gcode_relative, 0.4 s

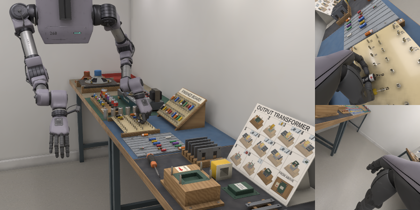R 620 -38 901, 0 -1 -100, 100 0 0, 96, tips 15 -12 123, 26 105 124, 5 106 125, -16 106 122, -40 102 103. L 111 393 829, -23 -5 -97, -90 -37 24, 9, tips 15 -30 108, 22 -63 109, 5 -45 62, -12 -42 56, -28 -40 51. Base. Camera 2176 -24 1516, -94 23 -27, 24 97 1

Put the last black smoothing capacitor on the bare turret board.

T2 G91 G1 X0.8 Y-0.3 Z16.3 A0.0 B0.0 C0.0 S9.9
T2 M100 (middle) 0.0 0.5 2.0
T2 M100 (ring) 0.0 0.5 2.0
